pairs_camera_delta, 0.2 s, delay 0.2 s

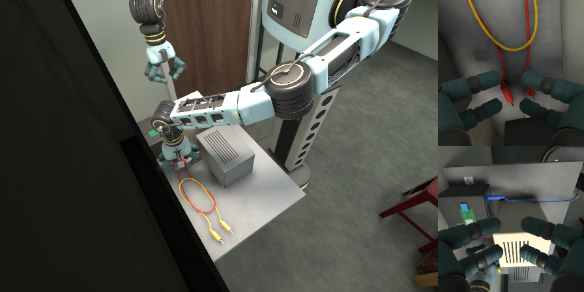R -170 -221 752, 12 68 73, 85 -44 27, 19, tips 19 -17 109, 19 18 109, -19 17 109, -19 -17 109. L -122 66 735, 6 63 77, -95 28 -15, 19, tips 19 17 109, 19 -18 109, -19 -18 109, -19 18 109. Base. Camera 662, -4 -59 -81

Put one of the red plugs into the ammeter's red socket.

R: position x=+0 y=+0 z=+0 grip=+1 thumb thumb_x=+0 thumb_y=+0 thumb_z=+0 index index_x=+0 index_y=+0 index_z=+0 middle middle_x=+0 middle_y=+0 middle_z=+0 ring ring_x=+0 ring_y=+0 ring_z=+0 | L: position x=+2 y=+2 z=+12 rotation rx=-0.2 ry=-2.1 rz=-2.8 grip=+1 thumb thumb_x=+0 thumb_y=+1 thumb_z=+0 index index_x=+0 index_y=+0 index_z=+0 middle middle_x=+0 middle_y=+1 middle_z=+0 ring ring_x=+0 ring_y=+0 ring_z=+0
